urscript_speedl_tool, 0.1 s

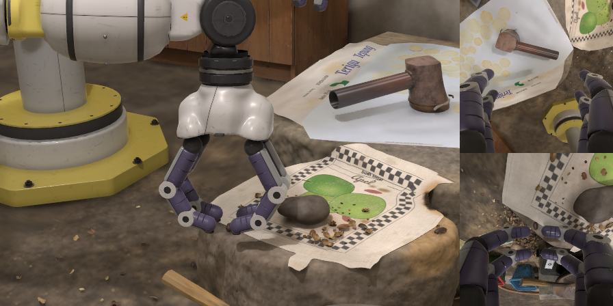R -24 592 1089, -3 98 -17, 99 0 -17, 22, tips 29 -24 210, 29 24 211, -29 23 211, -29 -24 211. L 244 315 1603, 0 100 0, -79 0 -61, 202, tips 29 117 235, 29 -117 235, -29 -117 235, -29 117 235. Camera 813, -1 39 92, 100 3 0

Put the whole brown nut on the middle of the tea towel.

speedl(in_tool([0.003, 0.002, 0.025, 0.00, 0.00, 0.00]), a=5) # right
rq_move(226) # right
set_thumb([0.000, 0.000, 0.000]) # right
set_index([0.000, 0.000, 0.000]) # right
set_middle([0.000, 0.000, 0.000]) # right
set_ring([0.000, 0.000, 0.000]) # right
speedl(in_tool([0.000, 0.000, 0.000, 0.00, 0.00, 0.00]), a=5) # left
rq_move(0) # left
set_thumb([0.000, 0.000, 0.000]) # left
set_index([0.000, 0.000, 0.000]) # left
set_middle([0.000, 0.000, 0.000]) # left
set_ring([0.000, 0.000, 0.000]) # left
